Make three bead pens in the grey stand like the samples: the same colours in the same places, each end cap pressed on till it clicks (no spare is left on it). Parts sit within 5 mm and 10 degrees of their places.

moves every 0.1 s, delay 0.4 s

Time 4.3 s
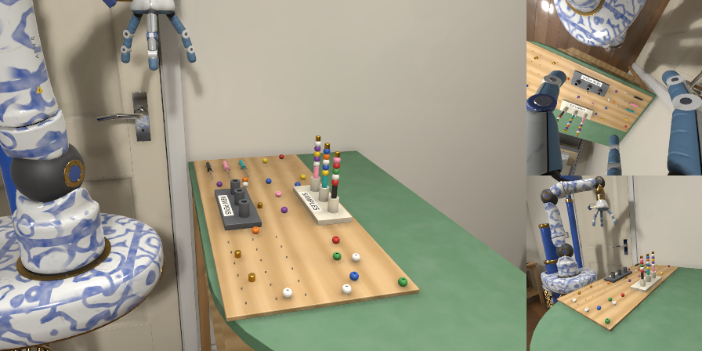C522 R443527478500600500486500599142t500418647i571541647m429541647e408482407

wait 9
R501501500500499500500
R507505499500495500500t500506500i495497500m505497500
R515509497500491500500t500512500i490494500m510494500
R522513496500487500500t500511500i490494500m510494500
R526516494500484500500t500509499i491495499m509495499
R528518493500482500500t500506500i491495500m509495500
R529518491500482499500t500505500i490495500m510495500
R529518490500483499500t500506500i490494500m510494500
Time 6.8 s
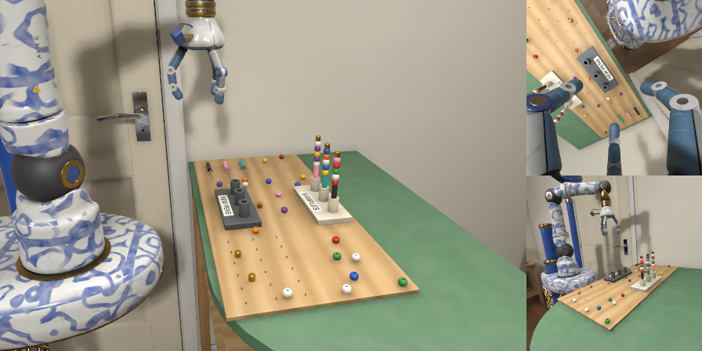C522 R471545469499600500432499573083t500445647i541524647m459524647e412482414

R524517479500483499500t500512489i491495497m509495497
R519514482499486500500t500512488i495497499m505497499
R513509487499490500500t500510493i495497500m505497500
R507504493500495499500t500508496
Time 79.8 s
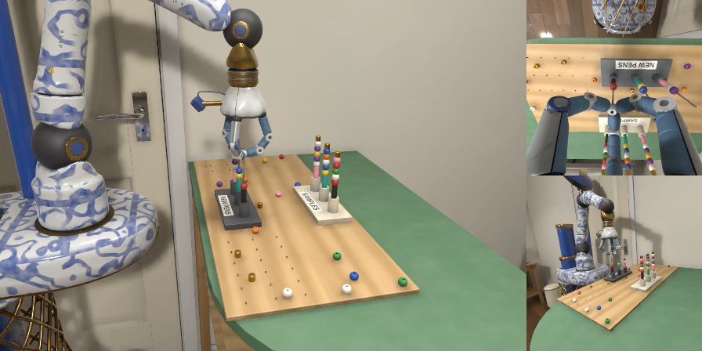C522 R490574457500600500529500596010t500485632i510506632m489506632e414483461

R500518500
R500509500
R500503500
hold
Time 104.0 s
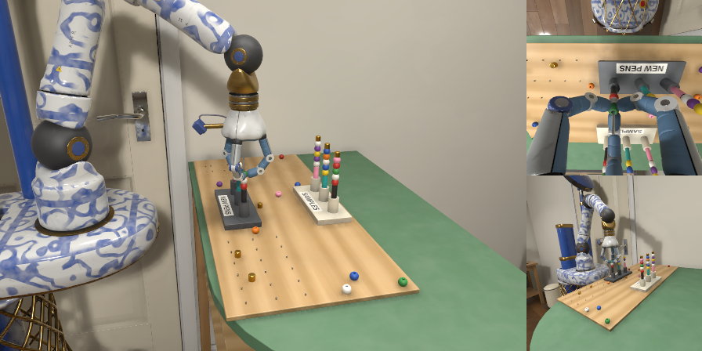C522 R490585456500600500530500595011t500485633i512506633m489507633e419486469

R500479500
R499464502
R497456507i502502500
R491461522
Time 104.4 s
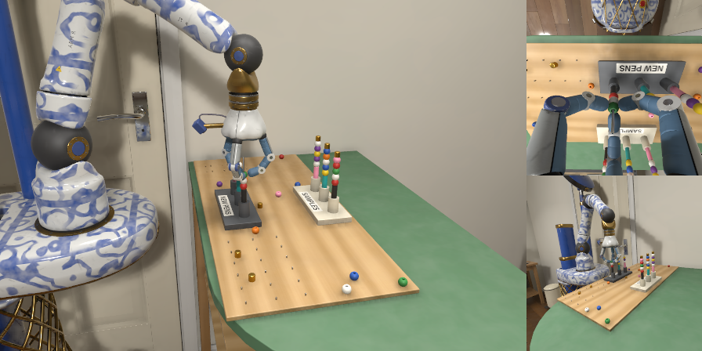C522 R490584456500600500530500595017t500482632i514508632m486508632e418485468

R486473537
R483489547
R481504550
R481516550
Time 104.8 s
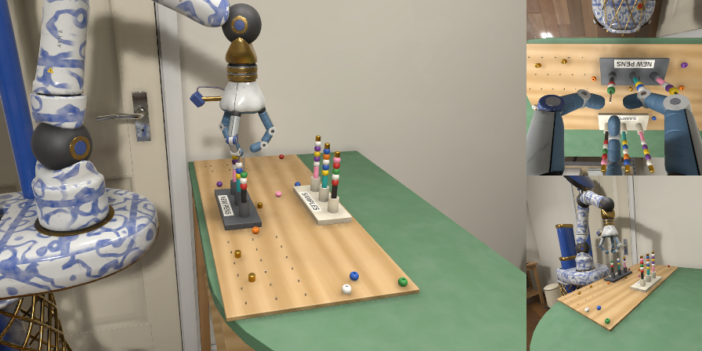C522 R489569458500600500530500595029t500477632i520511632m481511632e412483461

R482524548
R484531544
R485537540
R487542534e504505533
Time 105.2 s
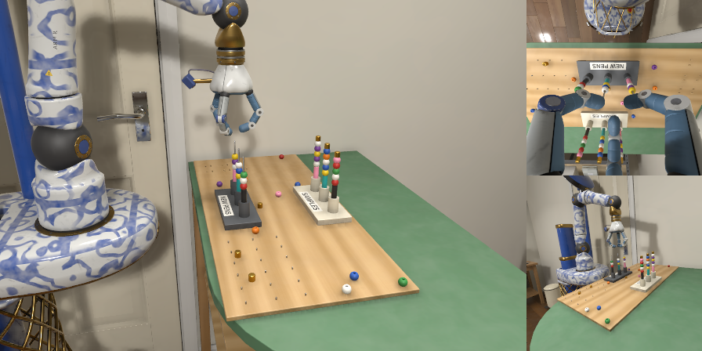C522 R482566478500600499530501595030t500477632i520511632m481511632e407482454

R489546528e505507538
R492549521e507510539
R495548514e510512536
R497539507e510510527
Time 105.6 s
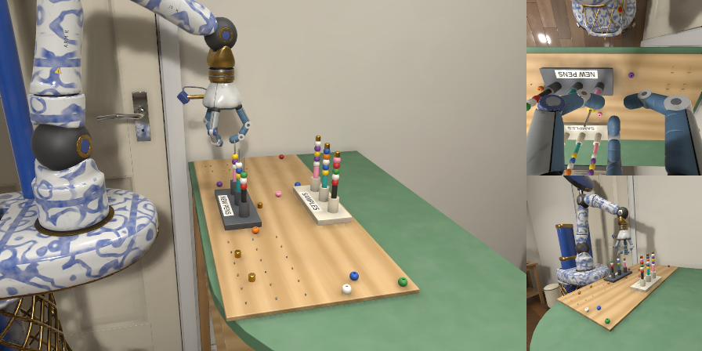C522 R475580496500600499530501595030t500477632i520512632m481511632e408483463

R499527502e508507517
R500513500e504504508
R500504500
hold
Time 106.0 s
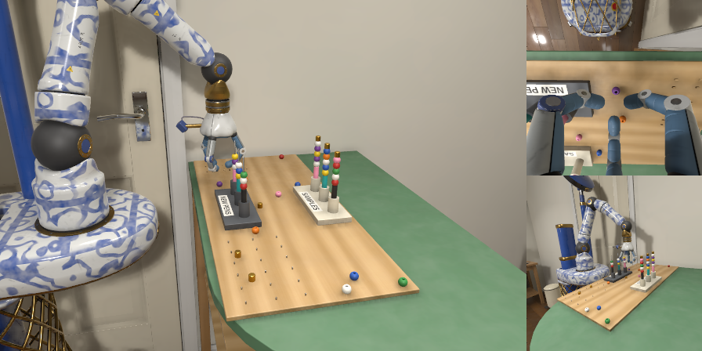C522 R471600504499600499530501595030t500477632i520512632m481511632e411487479

hold
R501508499t500506500i496498500m504498500
R501516499
R501517500i496498500m504498500
R500511500t500504500i496498500m504497500
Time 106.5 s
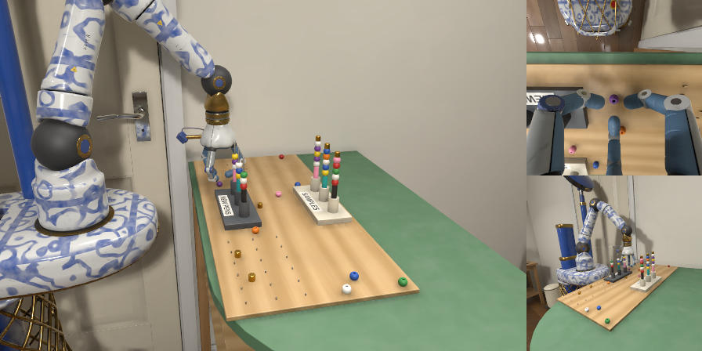C522 R471605504500600500530500595030t500477632i520512632m481511632e413489484

R500505499t500503500i496498500m504497500
Rt500503500i496497500m504497500
Rt500504500i496497500m504498500
R500499500t500504500i496497500m504498500
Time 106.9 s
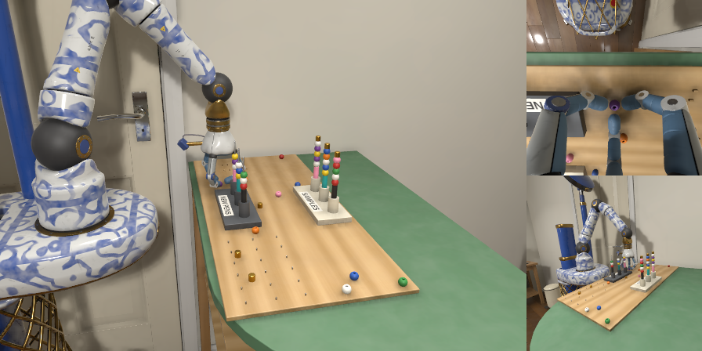C522 R472611504500600500530501595020t500483632i516510632m484509633e416491487

R500494500t500499500i499500500m501500500
R500486500t500501498i497498497m503498497
R501473497t500502497i495497496m505497496
R504462493i496498497m504498497
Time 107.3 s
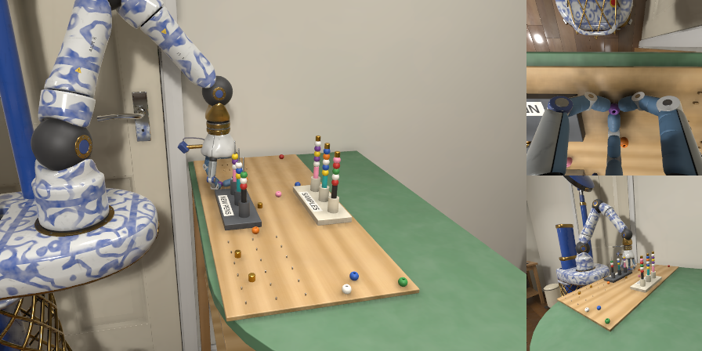C522 R472611504500600500530500595012t500486633i513507633m488507633e416491487

R507455489t500504499i496498498m504498498
R509451485
R511450480t500503499
R514452477t500503498m504497497
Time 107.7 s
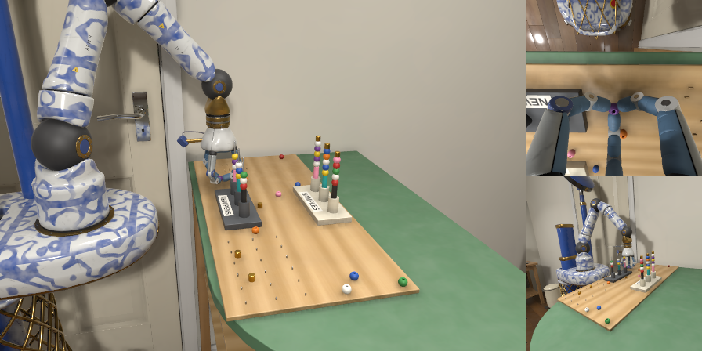C522 R472605504500600500530500595011t500486632i512507632m489506632e414489483

R516456475
R516461474
R514473477
R511485483
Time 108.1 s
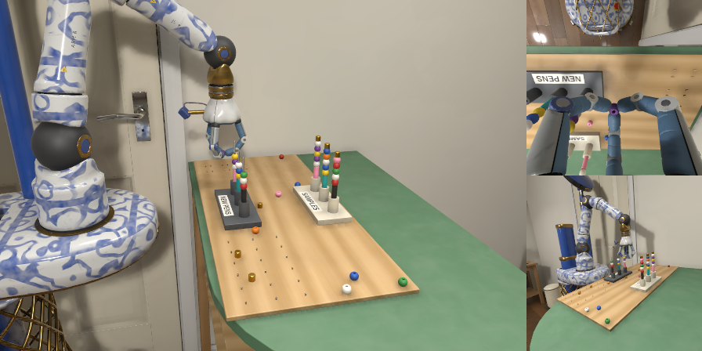C522 R475585498500600500530500595010t500487633i512507632m489506632e410484469

R506494491
hold
R500500499
hold
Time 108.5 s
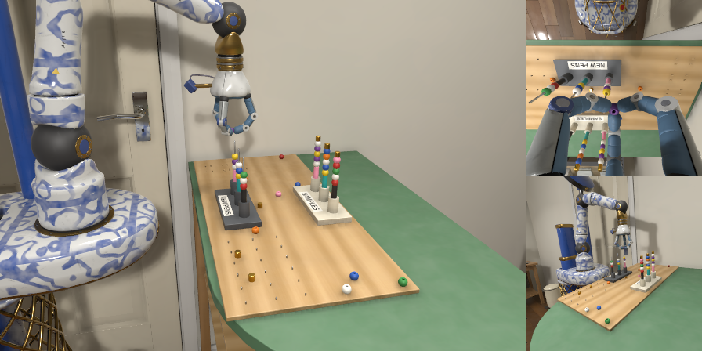C522 R482569488500600500530500595010t500487632i512507632m489506632e409483461

R500501500
R500507500
R501514500
R501515500
R500513500e501501509
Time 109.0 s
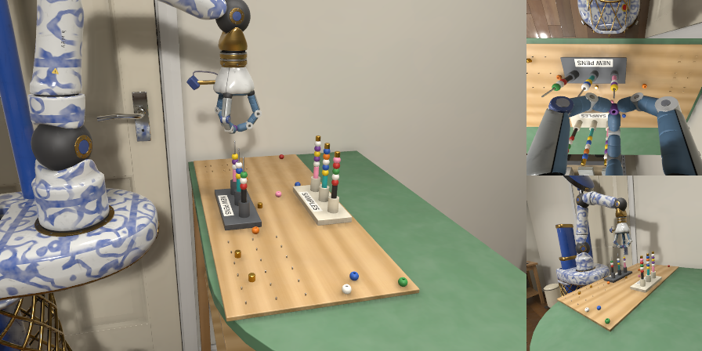C522 R483568485500600500530500595010t500487632i512507632m489506632e409483461

R500514499
R500516500
R500517500
R500516500i496497497m503497498
